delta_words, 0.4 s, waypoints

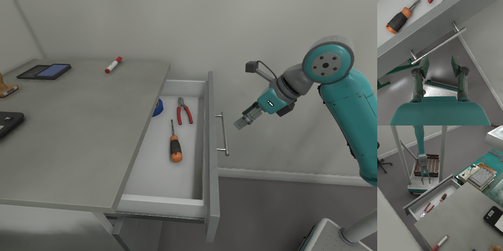R 160 325 404, -45 85 28, 57 3 82, 52. Camera 1189, 0 66 76, 100 0 0

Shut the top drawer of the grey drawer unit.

R right 12 down 71 away 12 tipaway 1 ccw 14
